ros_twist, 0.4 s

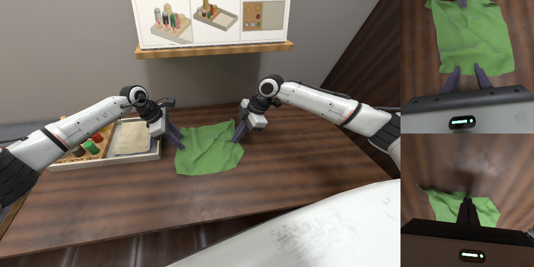R 469 -298 816, 5 25 -97, -98 17 0, 2. L 526 -70 826, -8 -43 -90, -98 18 0, 44. Base. Head -19 49. Camera 143 -25 1305, 63 -21 -75, -32 -95 0

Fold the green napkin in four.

right_twist: {linear: {x: 0.000, y: 0.000, z: 0.000}, angular: {x: 0.00, y: 0.00, z: 0.00}}
right_gripper: {position: 0.001}
left_twist: {linear: {x: -0.007, y: -0.004, z: -0.014}, angular: {x: 0.00, y: 0.00, z: 0.00}}
left_gripper: {position: 0.044}
cmd_vel: {linear: {x: 0.000, y: 0.000}, angular: {z: 0.000}}
head: {pan: 0.00, tilt: 0.00}
